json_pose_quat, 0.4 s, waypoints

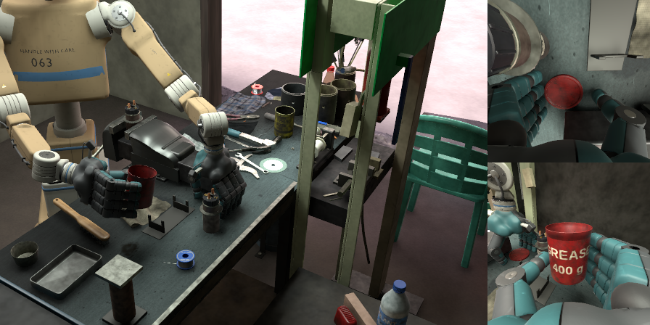R 748 219 178, 40 90 -18, 91 -38 15, 69, tips 0 -49 180, 43 46 183, 14 46 183, -14 46 183, -43 46 183. L 618 460 29, 1 -1 -100, -72 -70 0, 96, tips 0 61 180, 43 -61 184, 14 -61 184, -14 -61 184, -43 -61 184. Camera 2074 192 1094, -82 21 -53, 23 97 2
{"right": {"position": [0.748, 0.219, 0.178], "rotation": [0.306, -0.609, -0.467, -0.564], "gripper": 0.069, "thumb": [0.000, -0.049, 0.180], "index": [0.043, 0.046, 0.183], "middle": [0.014, 0.046, 0.183], "ring": [-0.014, 0.046, 0.183], "little": [-0.043, 0.046, 0.183]}, "left": {"position": [0.618, 0.460, 0.029], "rotation": [0.001, 0.921, -0.389, 0.008], "gripper": 0.096, "thumb": [0.000, 0.061, 0.180], "index": [0.043, -0.061, 0.184], "middle": [0.014, -0.061, 0.184], "ring": [-0.014, -0.061, 0.184], "little": [-0.043, -0.061, 0.184]}}

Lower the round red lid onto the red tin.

{"right": {"gripper": 0.054, "thumb": [0.000, -0.023, 0.174], "index": [0.043, 0.032, 0.181], "middle": [0.014, 0.032, 0.181], "ring": [-0.014, 0.032, 0.181], "little": [-0.043, 0.033, 0.181]}, "left": {"position": [0.593, 0.431, 0.028], "rotation": [0.000, 0.890, -0.457, -0.002], "gripper": 0.085, "thumb": [0.000, 0.058, 0.181], "index": [0.043, -0.054, 0.184], "middle": [0.014, -0.054, 0.184], "ring": [-0.014, -0.054, 0.184], "little": [-0.043, -0.054, 0.184]}}
